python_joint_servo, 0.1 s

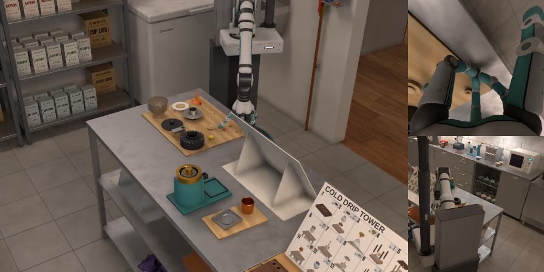R joints 11 51 87 0 41 -31, 649 -119 790, 0 0 -100, 94 34 0, 6, tips 0 -10 133, 105 -34 136, 7 9 133, -7 9 133, -106 -34 135. Torso joints 662. Base. Camera 2788 -668 2146, -83 14 -54, 16 99 1
arm.servo_j([0.201, 0.898, 1.516, -0.001, 0.724, -0.544])
arm.gripper.move(0.006)
arm.move_thumb(0.000, -0.010, 0.133)
arm.move_index(0.105, -0.034, 0.136)
arm.move_middle(0.007, 0.009, 0.133)
arm.move_ring(-0.007, 0.009, 0.133)
arm.move_little(-0.106, -0.034, 0.135)
torso.move(0.662)
base.move(0.000, 0.000, 0.000)

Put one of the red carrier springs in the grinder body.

arm.servo_j([0.201, 0.899, 1.515, 0.000, 0.724, -0.544])
arm.gripper.move(0.000)
arm.move_thumb(0.000, -0.007, 0.131)
arm.move_index(0.100, -0.032, 0.140)
arm.move_middle(0.005, 0.006, 0.131)
arm.move_ring(-0.005, 0.006, 0.131)
arm.move_little(-0.105, -0.034, 0.136)
base.move(0.000, 0.000, -0.001)
